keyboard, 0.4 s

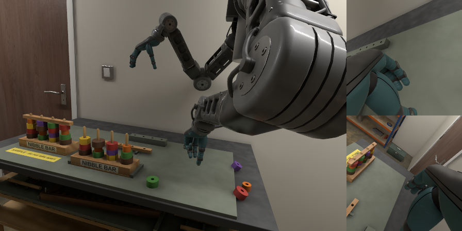R -143 -3 954, 0 100 0, -96 0 26, 96, tips 15 -12 123, 21 106 124, 4 106 125, -13 107 122. L 102 301 643, 1 100 0, 25 -1 -97, 41, tips 15 -19 124, 24 -74 125, 6 -74 125, -10 -40 66. Base. Camera 400, 2 23 97, 100 -7 0

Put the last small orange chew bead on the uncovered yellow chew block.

L> d94 f24 s11
